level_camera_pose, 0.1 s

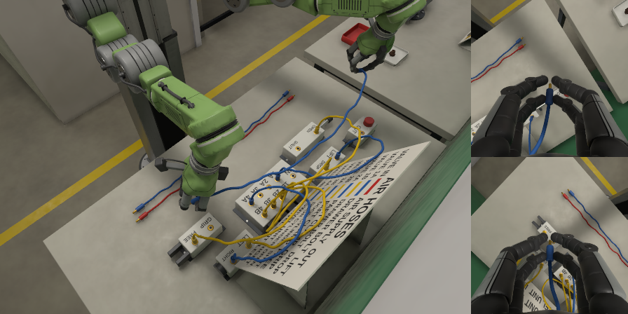R -111 657 334, -30 96 0, -4 -1 100, 4, tips 18 -10 146, 18 10 147, -18 12 147, -18 -12 147. L 369 656 784, -5 95 30, 99 0 16, 4, tips 18 10 147, 18 -10 147, -18 -12 147, -18 12 147. Base. Camera 939, -1 83 56, 100 1 0
R472664334470596500496499600004t500500500i500500500m500500500r500500500 L592664446495595530599500516004t500500500i500500500m500500500r500500500 B500500500

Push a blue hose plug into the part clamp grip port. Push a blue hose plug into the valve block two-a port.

R475661331482598502507499600004m500484493r500517493 L590661438496598517596499528004t500501500m500514494r500484494
